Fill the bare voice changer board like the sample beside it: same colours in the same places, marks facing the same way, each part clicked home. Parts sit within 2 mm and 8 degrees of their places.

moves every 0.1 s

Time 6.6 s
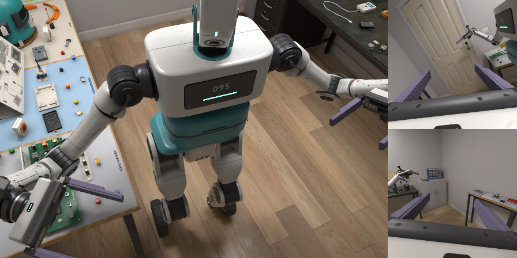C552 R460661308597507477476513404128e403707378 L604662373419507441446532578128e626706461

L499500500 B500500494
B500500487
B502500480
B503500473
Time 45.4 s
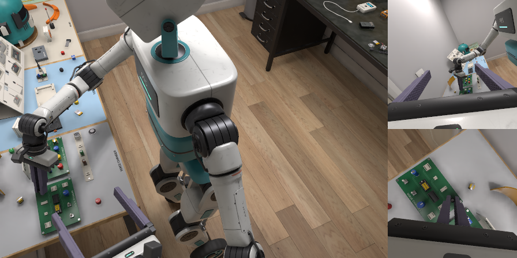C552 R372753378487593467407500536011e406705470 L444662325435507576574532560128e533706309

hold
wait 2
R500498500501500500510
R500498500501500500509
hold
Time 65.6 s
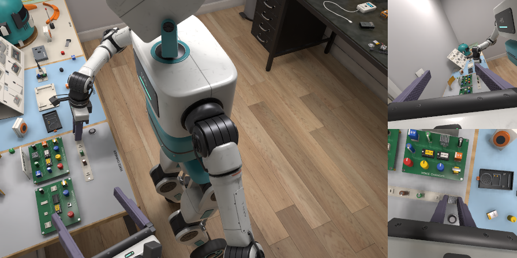C552 R388756440474596488459500591021e423702521 L444662325435507576574532560128e533706309

hold
hold
hold
R499488500
R499476497
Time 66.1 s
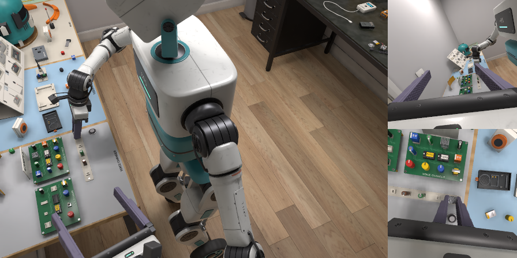C552 R388753440474596488459500591020e422702521 L444662325435507576574532560128e533706309

R498470486
R497469472e475503465
R495478460e467496457
R493489452e466489454
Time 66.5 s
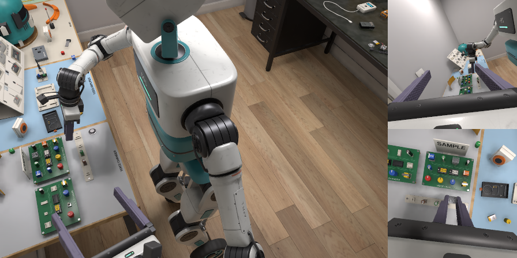C552 R386742427474596489459500591020e411701508 L444663325435507576574532560128e533706309

R493496450e471488453
R493499449e477488454
R493499449e485492453
R493499449e492496452
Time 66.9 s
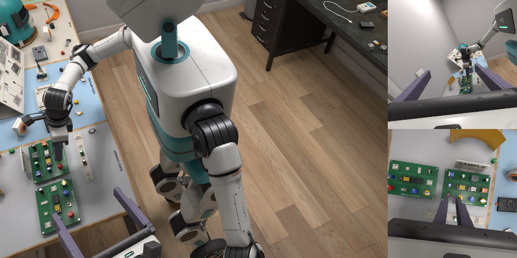C552 R382741404474596489459500591020e400697486 L444662325435507576574532560128e533706308

R493500449
R492500449499500501500
R492501449
R493504450
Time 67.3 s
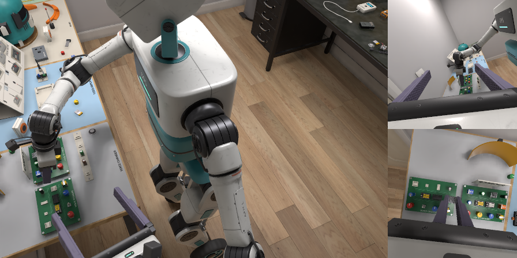C552 R378742381474596489460499591020e399694464 L444662325435507576574532560128e533706309

R494511457
R495517465
R497520479
R498520492
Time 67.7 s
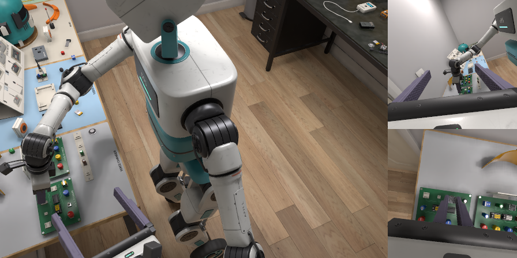C552 R376749369474596489460499591020e403693450 L444663324435507576574532560128e533706309

R500514499
hold
R500501500
hold
hold
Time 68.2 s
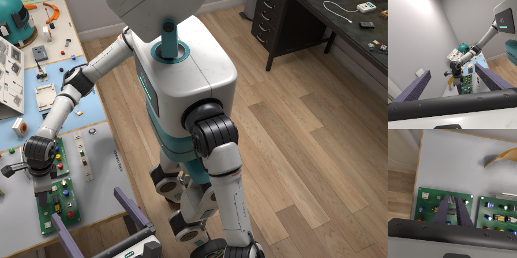C552 R376751369474596488459500591020e403695451 L444662325435507576574532560128e533706309

R500502500
R500504500500501500500
hold
R500502501
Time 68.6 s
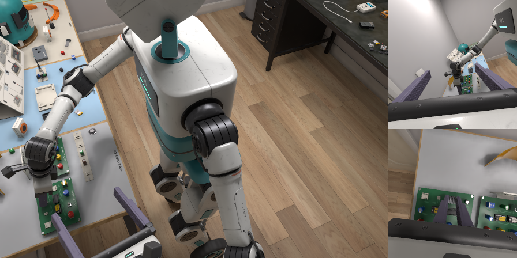C552 R376752369474596488460500592020e404695451 L444662325435507576574532560128e533706309

R500504501
R500506500
hold
R500502500
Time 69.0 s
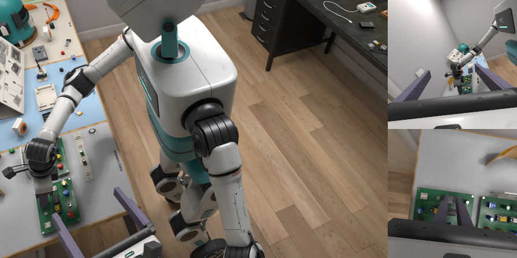C552 R376754369473596488460500592020e404695451 L444662325435507576574532560128e533706309

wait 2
R500508501
R501513501
R501518502501500500500
R501522502
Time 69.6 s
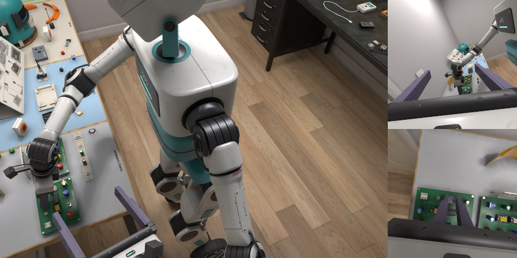C552 R376754369472595488460500592020e404696451 L444662325435507576574532560128e533706309

R501523503
R501521502
R501515502
R500509501
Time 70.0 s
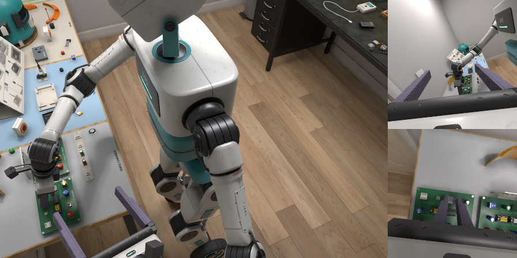C552 R376754369471595488460500592020e404696451 L444662325435507576574532560128e533706309

R500505500
R500503500
R500502500
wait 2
R500500500
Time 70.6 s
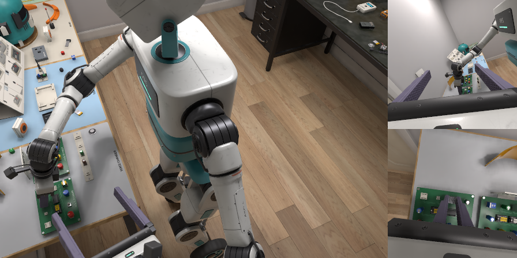C552 R376754369472595488460500592020e404696451 L444662325435507576574532560128e533706309

R500499500
R500498500
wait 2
R500498500500500499510
R500498500500500499508
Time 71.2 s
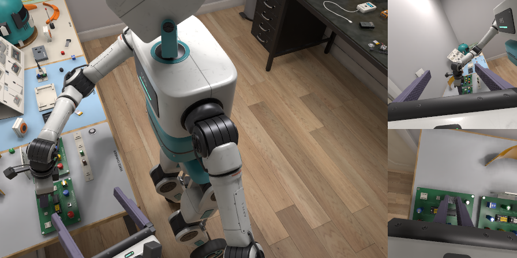C552 R376754369472595488460500592020e404696451 L444662325435507576574532560128e533706309

hold
hold
hold
R500501500
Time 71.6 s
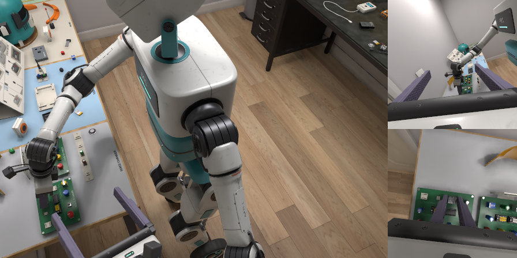C552 R376753369473596488460500592028e404695451 L444662325435507576574532560128e533706309

R501495502501501500500
R502484505501503500500
R504481511500508500500
R506488518500513500500e494497510
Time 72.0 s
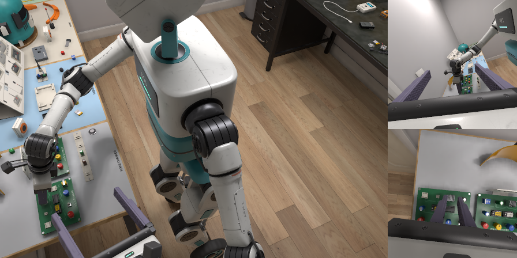C552 R377748371472596490466500594028e403694452 L444662325435507576574532560128e533706309

R508495522500516499500e493496512
R509497524500517499500e493495512
R509498524500517500500e493495512
R509500523501517500500e493494511
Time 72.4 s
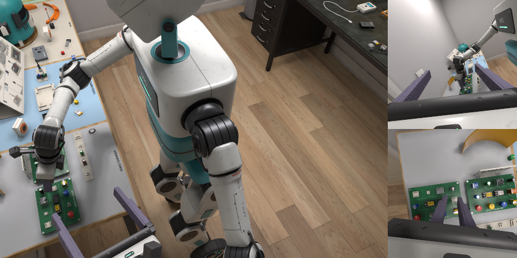C552 R381746381471596497491500600028e400692458 L444662325435507576574532560128e533706309

R509500523501518499500e494494510
R509500523500518499500e495494511
R509500524500517500500e495494511
R509500524501517500500e494493510
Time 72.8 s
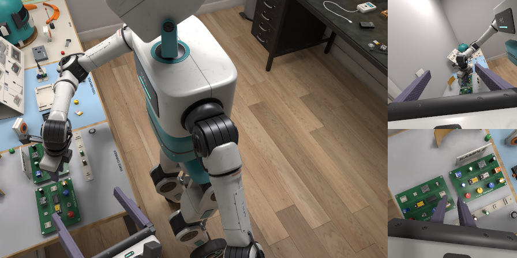C552 R385746392471596505517500598028e397690463 L444662325435507576574532560128e533706309

R509501523501517499500e494493510
R508500523500517499500e495493511
R509500523500517500500e495492511
R510501524500517500500e495491511
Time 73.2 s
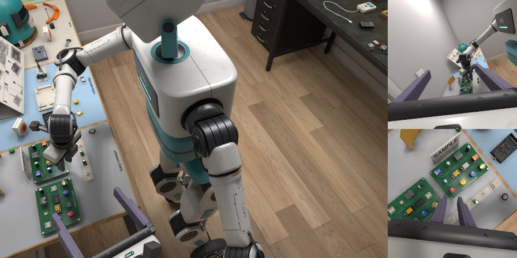C552 R390746402474596512542500591028e395686468 L444662325435507576574532560128e533706309

R509500523500517500500e496492511
R509500523500517499500e496492512
R509502524501518499500e496492512
R508503523501518500500e496492512
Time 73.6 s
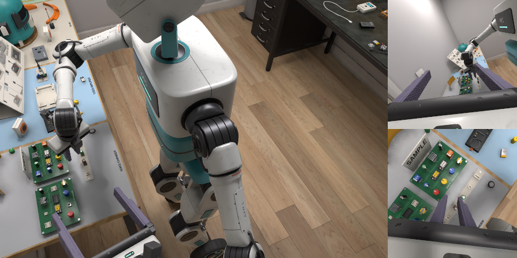C552 R394746412478596518565500576028e393683473 L444663325435507576574532560128e533706309

R508505521500516500500e498496512
R507509518500513499500
R505509512500509499500
R502504505
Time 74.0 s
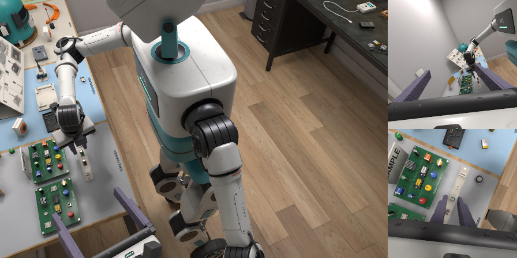C552 R397750420483596522579500561028e393683479 L444662325435507576574532560128e533706308

hold
R500500500
hold
R500504500
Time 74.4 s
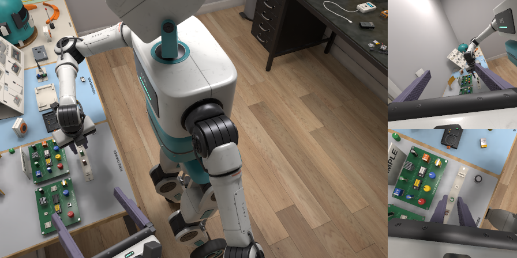C552 R397750420483596522579500561028e393683479 L444662325435507576574532560128e533706308

R500511500501499500500
R500515500
R500514500
R500509500
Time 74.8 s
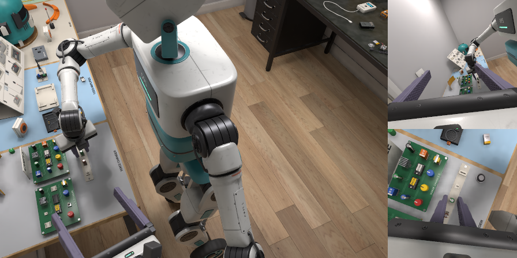C552 R397756420483596523579499562028e394685478 L444662325435507576574532560128e533706308

R500504500
hold
hold
R500499500499500500471
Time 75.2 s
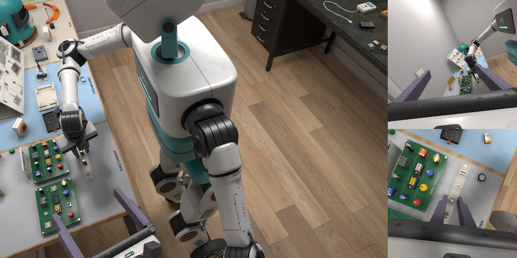C552 R397756420483596523579500562028e394686478 L444662325435507576574532560128e533706308

hold
R500500500
hold
hold
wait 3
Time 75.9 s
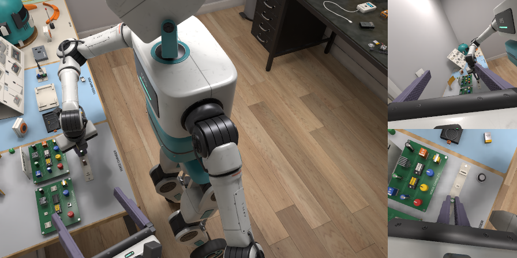C552 R397756420483596522579500562011e394686479 L444662325435507576574532560128e533706309

R500489499501499500500
R499478498501498500500
R498479495500492500500
R498486493500485500500
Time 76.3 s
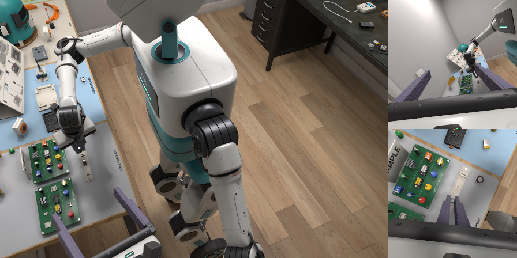C552 R397749419481596522575500566011e393683478 L444662325435507576574532560128e533706309

R498490491500482500500
R498493489500482500500
R497494488500482500500
R497496488500481500500
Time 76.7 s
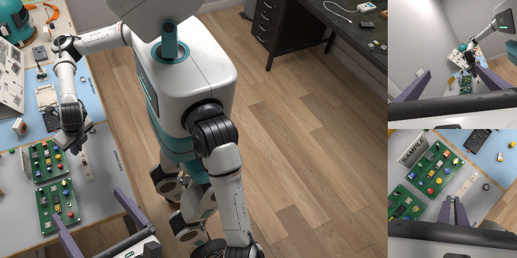C552 R396746415476596516554499584011e392679476 L444662325435507576574532560128e533706309

R497497488499481500500
R497497488499482500500
R497498488500483500500
R497498487500482500500
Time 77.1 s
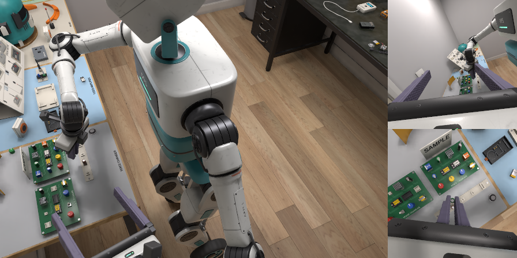C552 R394744409473596508528500596011e391677476 L444662325435507576574532560128e533706309

R497499487500482500500e498492499
R497500488500482500500
R497500487499482500500
R497500487499482500500
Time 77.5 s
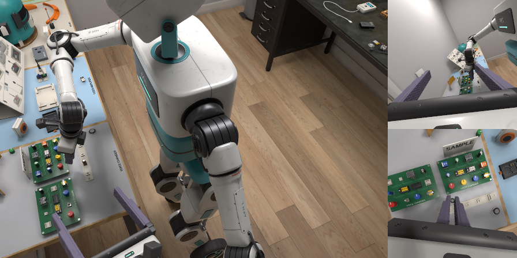C552 R393744404471596500500500600011e390674475 L444662325435507576574532560128e533706309

R497500488500482500500
R496500488500482500500
R497499487500482500500
R497499487500482500500
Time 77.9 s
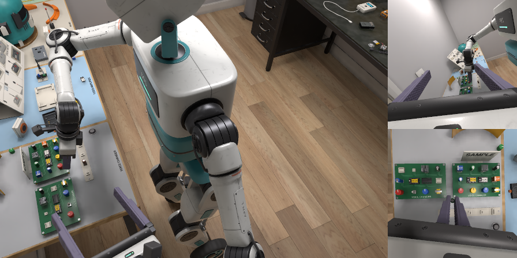C552 R391744398473596492472500596011e390673475 L444662325435507576574532560128e533706309

R497500487499482500500
R497500487499482500500
R497500488500482500500
R497500488500482500500
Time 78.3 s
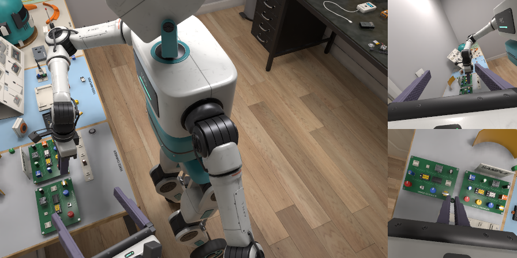C552 R390744392476596485447500585011e390672476 L444662325435507576574532560128e533706309

R497500487500482500500
R497500487500482500500
R497500487500482500500
R497500487500482500500e499494497
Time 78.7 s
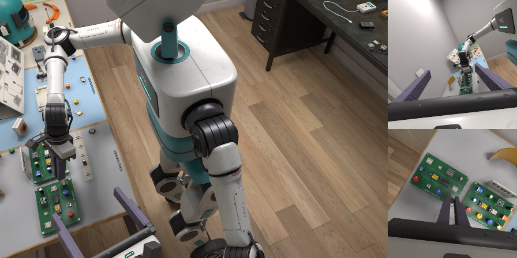C552 R388744387481596479425500567011e390671475 L444662325435507576574532560128e533706309

R497500487499481500500
R497500487499481500500
R497500487500482500500
R497499487500482500500
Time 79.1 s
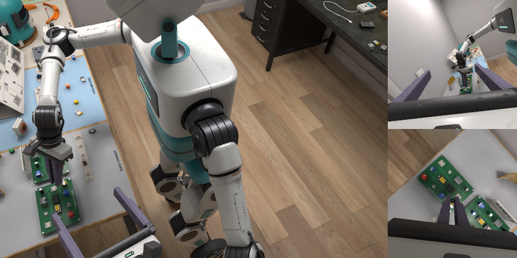C552 R387744381488596474410500543011e389669473 L444662325435507576574532560128e533706309

R497499487500482500500
R497500488500482500500
R497500488500482501500
R496500487500482501500
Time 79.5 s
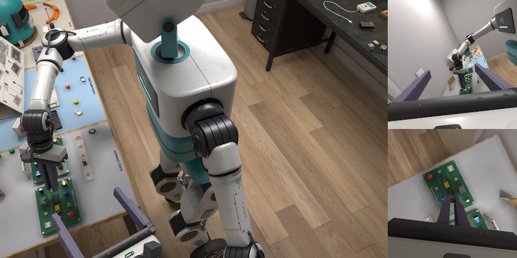C552 R385744375495596472401500516011e390669469 L444662325435507576574532560128e533706309

R497500487500482500500
R497501488500482500500
R497501488499482500500
R497501487499482500500
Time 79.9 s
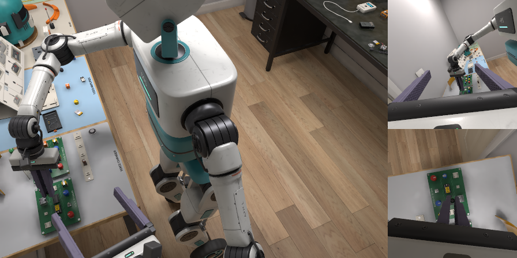C552 R384744370504596471401500488011e391670463 L444662325435507576574532560128e533706309

R497501487500481500500
R497502487500481501500
R497502488500482501500
R497503488500482501500
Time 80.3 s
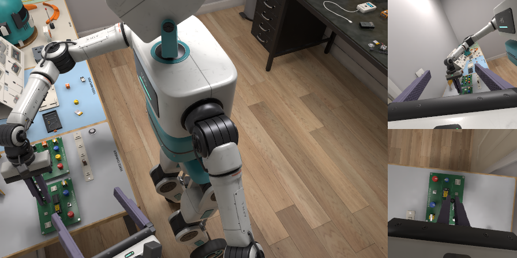C552 R382745364511596474408500461011e393671454 L444662325435507576574532560128e533706309

R497504488500482500500
R497506489500483500500
R498512492500488501500
R499516495500493501500
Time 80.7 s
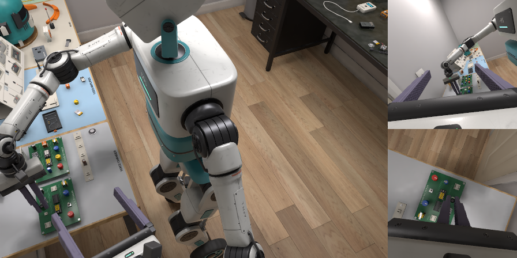C552 R381748359517596477420500440011e397673444 L444662325435507576574532560128e533706309

R499511498
hold
R499500500500500500500
hold
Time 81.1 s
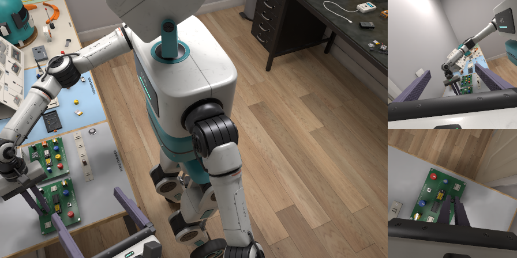C552 R381751359517596478422500438011e398674442 L444662325435507576574532560128e533706309

hold
R501501500
R501503499499499500500
R501503500
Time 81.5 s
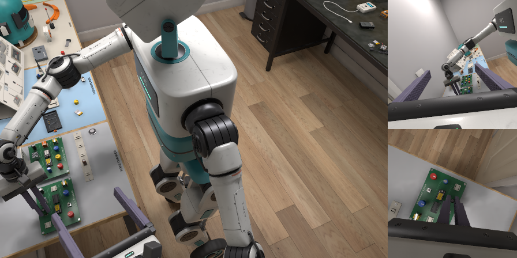C552 R381752359518596477422500437011e399675442 L444662325435507576574532560128e533706309

R500502500
R500504500
R500506500
R500504500
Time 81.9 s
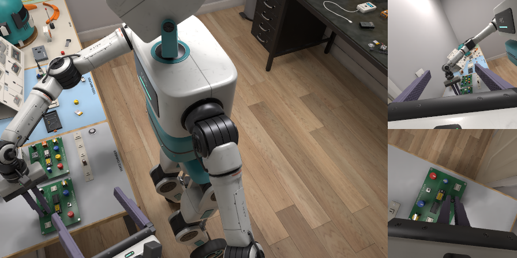C552 R381753359518596477422499437011e399675442 L444662325435507576574532560128e533706309

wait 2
R501507500
R501512501
R501516501
R502520502501500500500
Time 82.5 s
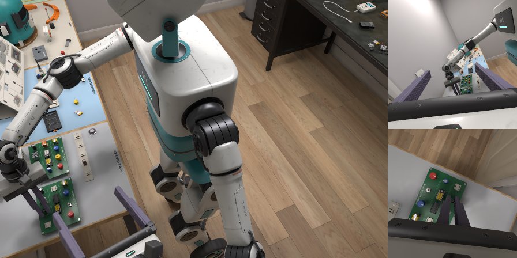C552 R381753359518595476422499437011e399676442 L444662325435507576574532560128e533706309

hold
hold
R501513501
R501508501
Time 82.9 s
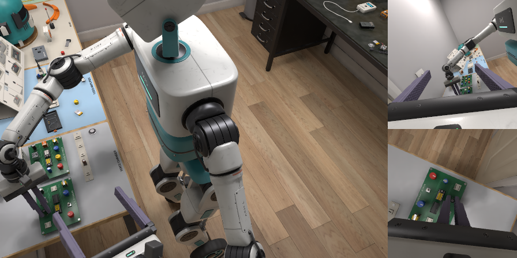C552 R381753359518595476422499437011e399676442 L444663325435507576574532560128e533706309

R500505500
R500503500
R500502500
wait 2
R500500500
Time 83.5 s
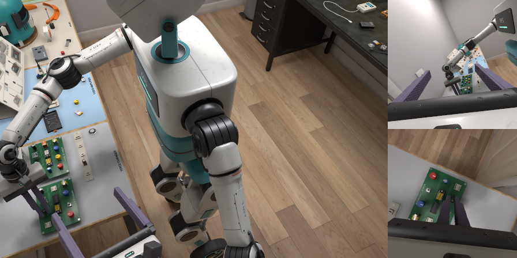C552 R381753359518596477422499437011e399676442 L444662325435507576574532560128e533706309

R500498500
hold
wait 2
R500498500500500500510
R500498500500500500509
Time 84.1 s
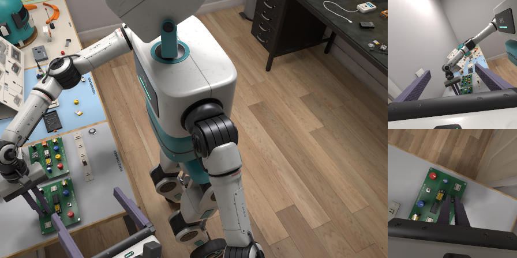C552 R381753359518596477422500437011e399676442 L443662325435507576574532560128e533706309

hold
hold
hold
hold
